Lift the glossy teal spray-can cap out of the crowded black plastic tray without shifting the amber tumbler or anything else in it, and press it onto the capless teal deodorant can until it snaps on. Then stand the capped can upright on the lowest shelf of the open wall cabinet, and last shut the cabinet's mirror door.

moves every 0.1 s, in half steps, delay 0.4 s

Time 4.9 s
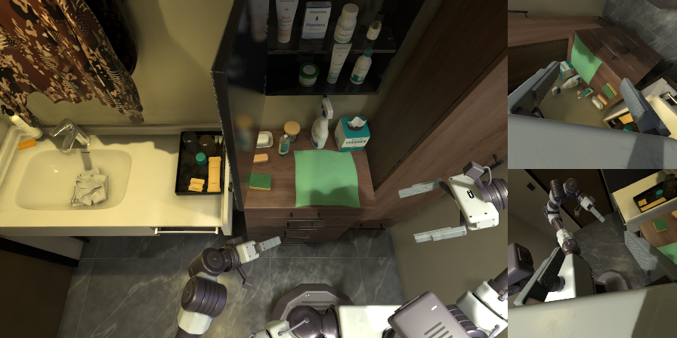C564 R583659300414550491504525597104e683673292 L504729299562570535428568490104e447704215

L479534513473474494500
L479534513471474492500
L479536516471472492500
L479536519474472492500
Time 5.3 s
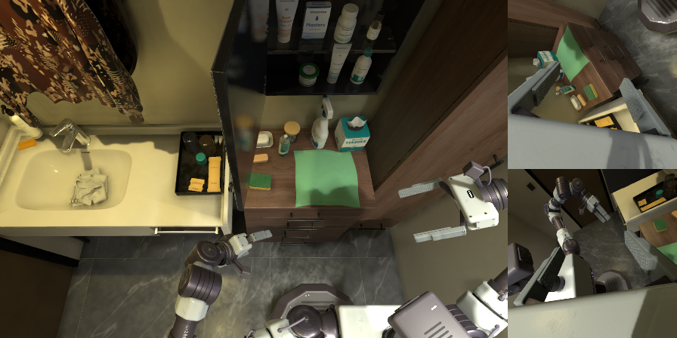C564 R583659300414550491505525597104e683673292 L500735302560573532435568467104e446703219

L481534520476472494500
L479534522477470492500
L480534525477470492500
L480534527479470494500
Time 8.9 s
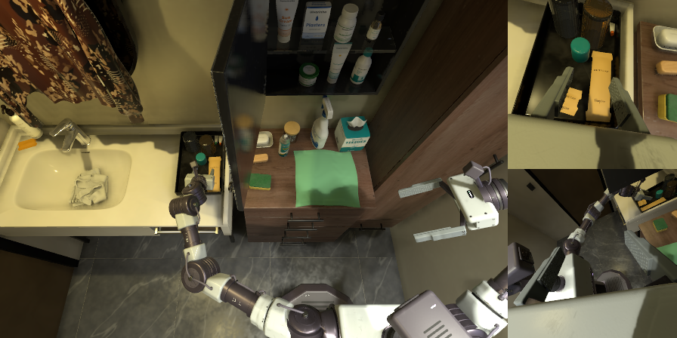C564 R583659300414550491505525597104e684673291 L443786394499566575600505497060e454749281

hold
L501494499
hold
hold
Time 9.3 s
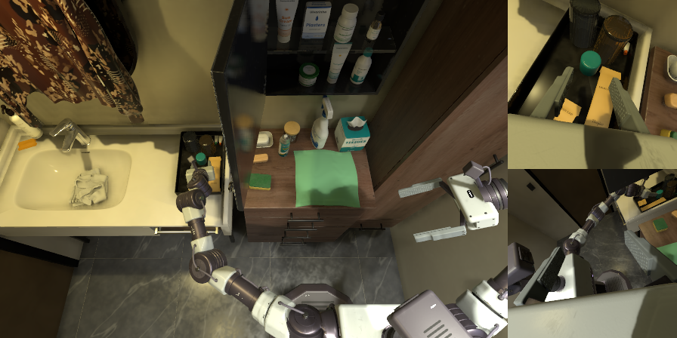C564 R583659300414550491505525597104e684673291 L439788402486564576598500518060e459751287

hold
hold
L504494496
L505492494
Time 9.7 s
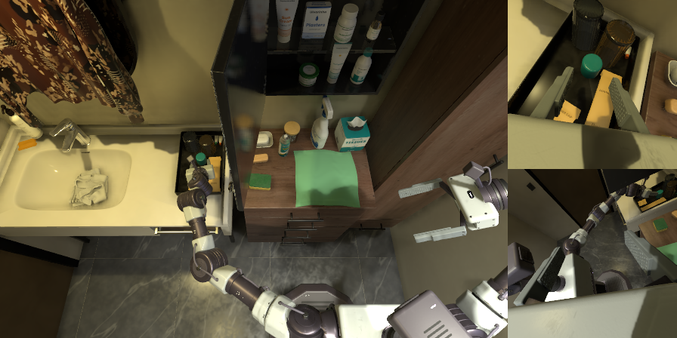C564 R583659300414550491504525597104e684673291 L438788403485563576598500520060e459752287

L504494496
hold
hold
hold
L498516517501500501497
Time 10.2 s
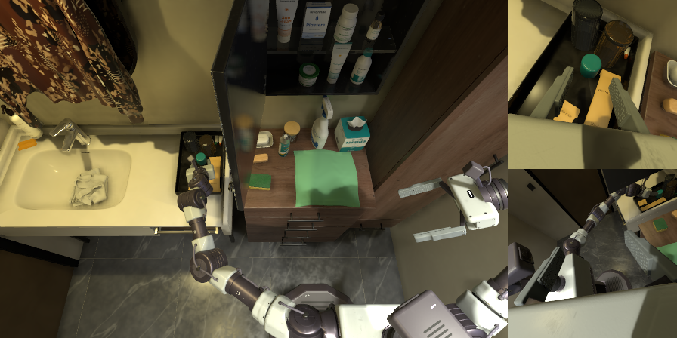C564 R583659300414550491504525597104e684673291 L439787403485563576598500520060e459752287

L493536534
L493546543503500500500
L493540540
L494530533
L496522524501500501500
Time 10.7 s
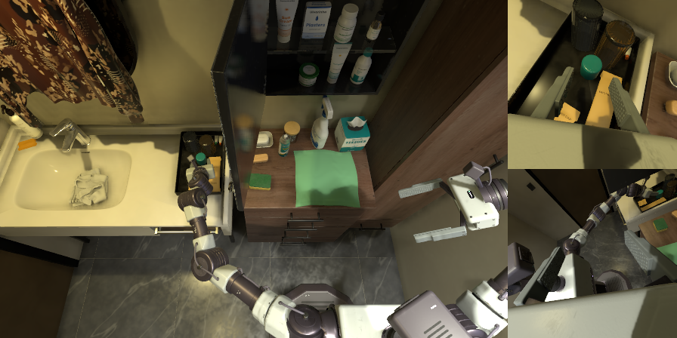C564 R583659299414550491504524597104e684673291 L438789405484562577598500520057e460752288

L498520520
L499518518
L500508511
hold
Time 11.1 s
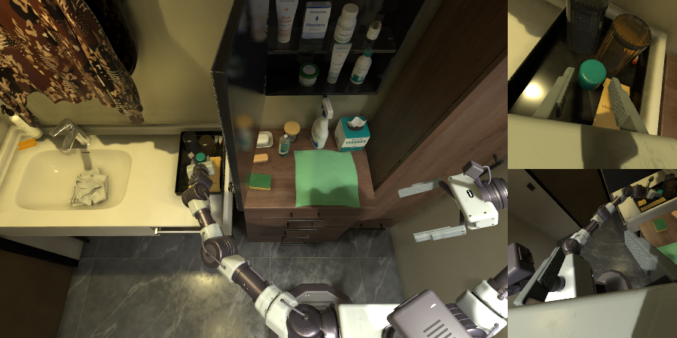C564 R583659300414550491505525597104e684673291 L436797413485562577598500520057e467752298

hold
L501496493500500500460
L503496494500500500460
L504496496500500500460
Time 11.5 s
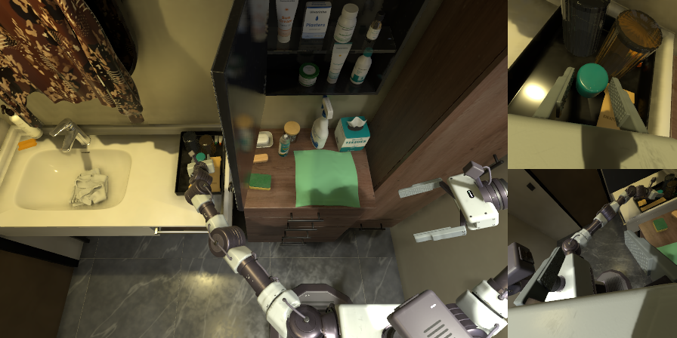C564 R583659300414550491505525597104e684673291 L436801417485561577598500519057e474748305

L506496497500500500460
L504496496500500500490
L504496496501500501490
L503496494501500501490
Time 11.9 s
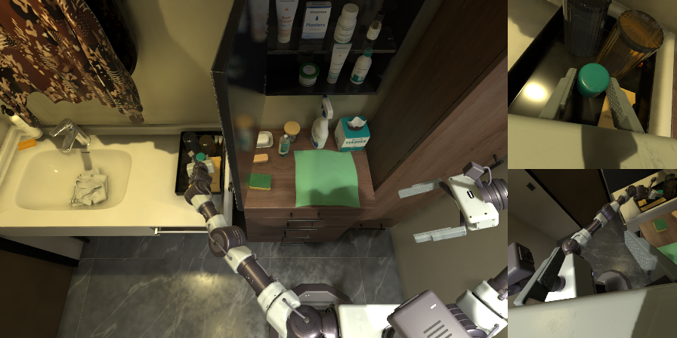C564 R583659299414550491504524597104e683673291 L435801417485561577598500519047e474747306

hold
hold
hold
hold
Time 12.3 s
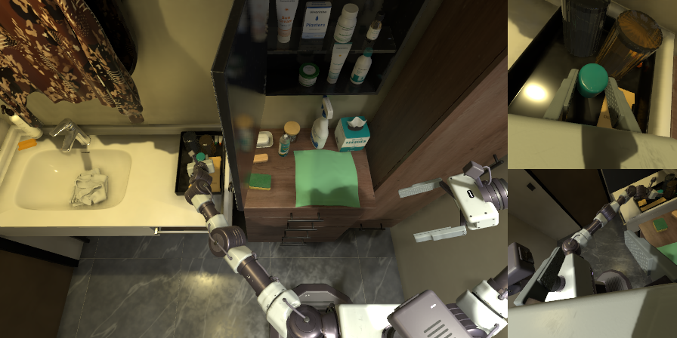C564 R583659300414550491504525597104e684673291 L435801417485561578598500519044e474748306

hold
hold
L504496493
hold
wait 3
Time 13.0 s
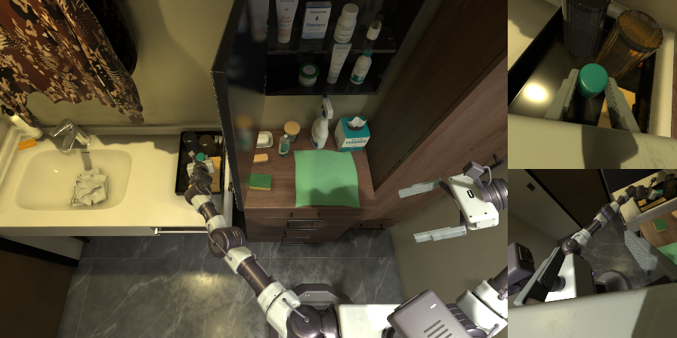C564 R583659300414550491504525597104e684673291 L435801417485561578598500519043e474748305

L508476480
L512454461
L514440447500500500500
L523436450
L547444473500502500500
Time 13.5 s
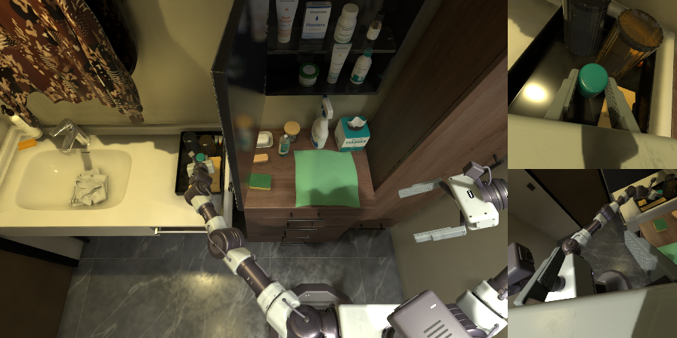C564 R583659300414550491504525597104e684673291 L435801417485561578598500519043e473749304

L578456505500504500500e503498506
L601468529500504500500e522500526
L610470538501504501500
L610472535501504501500
